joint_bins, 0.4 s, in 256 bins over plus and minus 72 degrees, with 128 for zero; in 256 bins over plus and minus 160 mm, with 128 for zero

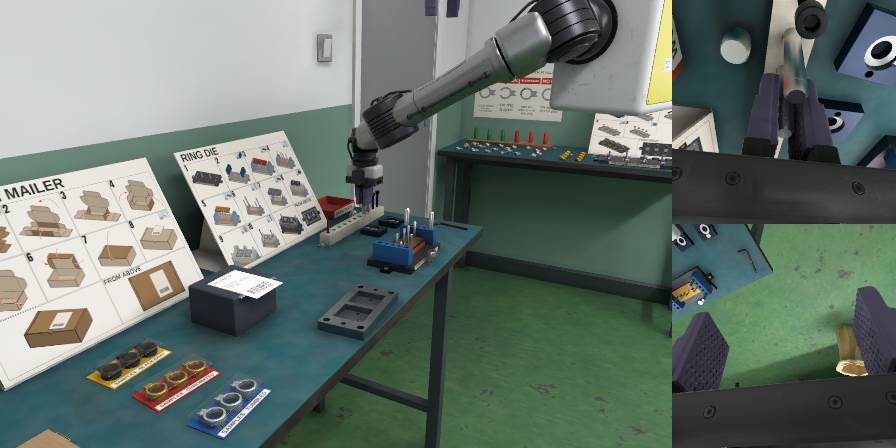R joints 123 24 -108 69 119 -98 42, 598 -170 1393, 0 0 -100, 0 -100 0, 94. L joints 58 20 -77 61 63 -77 -32, 603 148 870, 0 0 -100, -96 -28 0, 11. Torso joints 462. Base. Camera -418 1217 1271, 69 -65 -31, -68 -73 0

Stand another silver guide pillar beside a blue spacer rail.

128 128 128 128 128 128 128 255 130 131 129 134 129 124 131 0 128 128 128 128
